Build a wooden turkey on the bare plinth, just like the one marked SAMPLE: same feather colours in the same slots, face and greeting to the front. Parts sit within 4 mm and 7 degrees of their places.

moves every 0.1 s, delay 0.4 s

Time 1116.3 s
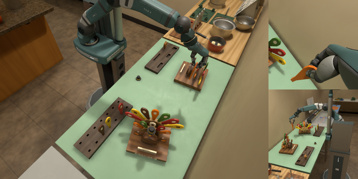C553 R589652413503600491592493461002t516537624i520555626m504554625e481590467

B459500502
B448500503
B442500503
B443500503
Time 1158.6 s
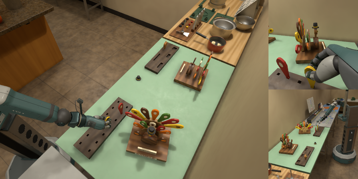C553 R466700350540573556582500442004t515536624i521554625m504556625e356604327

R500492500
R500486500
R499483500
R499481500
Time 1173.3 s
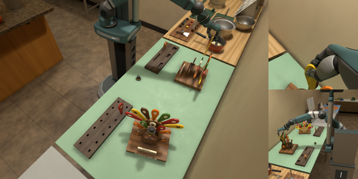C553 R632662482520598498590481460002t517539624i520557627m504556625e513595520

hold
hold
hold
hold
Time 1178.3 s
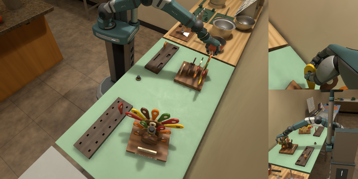C553 R637686473520598495591480463024t516528624i520568625m503566625e521612512

R501484503509509491500
R502487504510510491500
R502488504511510491500
R502488504512510490500
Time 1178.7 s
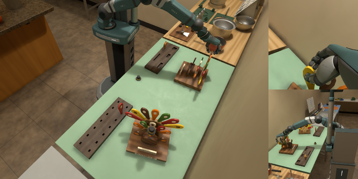C553 R638682474525597500587478455023t515528624i521566625m504566625e520609512

R501489504512510490500
R502489504512509490500
R502489504512509489500
R502490505512509489500
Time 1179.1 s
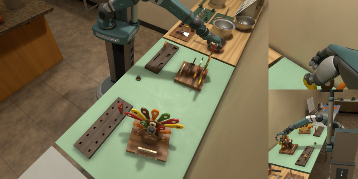C553 R639676476539591511575475439023t515528624i521566625m504566625e517605513

R502490504512508490500
R502490504512508490500
R502491504513508490500
R502491505513507490500
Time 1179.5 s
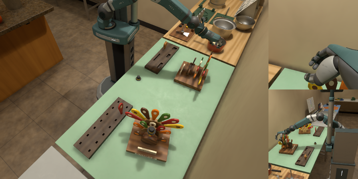C553 R640671478555581520562476425023t515528624i521566625m504566625e516602515

R502491505513507490500
R502491505513507489500
R502491505514506489500
R502491505513505490500
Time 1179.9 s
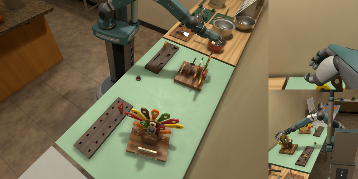C553 R642667480569568527550483415023t515528624i521566625m504566625e515600516

R502493504512505492500
R502495503508503494500
R501497502504501497500
hold
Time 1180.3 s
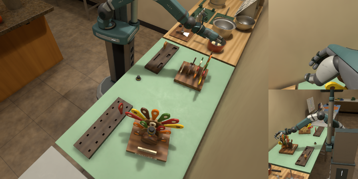C553 R643662483581550532540494408023t515528624i521566625m504566625e515599516

R499500500500500500500
hold
R500500500 B502500499
B507500496
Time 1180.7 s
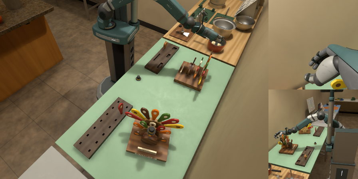C553 R644661483584543533537500407023t515528624i521566625m504566625e515599517

B514500490
B522500485
B530500481
B537499477
R499499499 B543499471
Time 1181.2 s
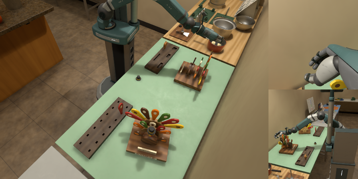C553 R643661480584543532536499407023t515528624i521566625m504566625e513599513

B549499467
R499499499 B554498463
B559498458
B563498457
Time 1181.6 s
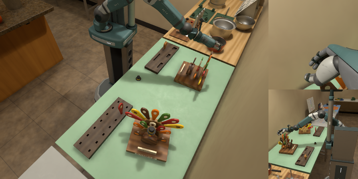C553 R631661455586543526529499404023t515528624i521566625m504566625e503599496

R499500501 B568497454
B570497451
B571497451
R500499501 B572497451
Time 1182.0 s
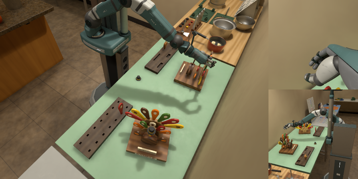C553 R607661415589543516518499402023t515528624i521566625m504566625e484599469

B573497450
B571497451
B570497451
B568497452
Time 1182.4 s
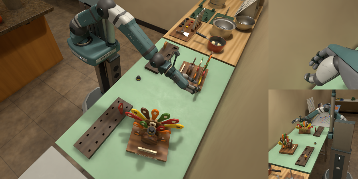C553 R571661368590543503504499400023t515528624i521566625m504566625e456599439

B565497455
B561497458
B556497462
B551498466
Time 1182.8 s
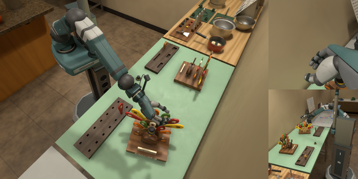C553 R527661326590543490489499401023t515528624i521566625m504566625e424599414

B545498471
B538499475
B531499479
R502500502 B525499483
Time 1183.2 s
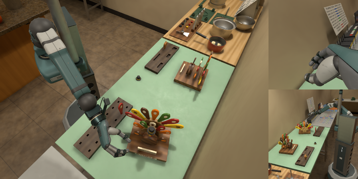C553 R485661296588543478476499403023t515528624i521566625m504566625e396599397

R501500501 B517499488
B509499494
B504499499
B506499505
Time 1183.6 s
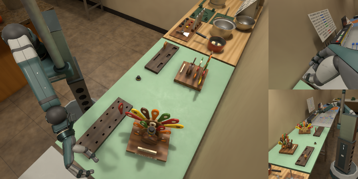C553 R459661281586543472469499405023t515528624i521566625m504566625e379599389

B512499513
B520500523
R499499500 B527500533
R501500501 B533501543
